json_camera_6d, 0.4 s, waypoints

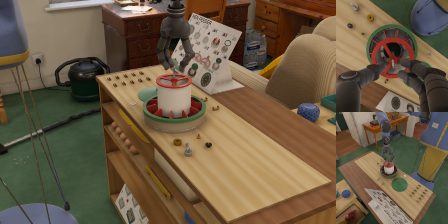R 27 -171 1378, 0 88 48, -83 -27 49, 30, tips 0 -27 177, 15 28 178, -15 25 178. Base. Camera 706, -1 -89 -46
{"arm": {"position": [0.027, -0.171, 1.378], "rotation": [-0.554, 0.401, -0.729, -0.832, -0.268, 0.485], "gripper": 0.030, "thumb": [0.000, -0.027, 0.177], "index": [0.015, 0.028, 0.178], "middle": [-0.015, 0.025, 0.178]}, "base": [0.000, 0.000, 0.000]}

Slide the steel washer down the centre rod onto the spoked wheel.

{"arm": {"position": [-0.003, -0.198, 1.387], "rotation": [-0.554, 0.397, -0.731, -0.832, -0.269, 0.485], "gripper": 0.032, "thumb": [0.000, -0.027, 0.176], "index": [0.015, 0.028, 0.178], "middle": [-0.015, 0.026, 0.178]}, "base": [0.000, 0.000, -0.001]}
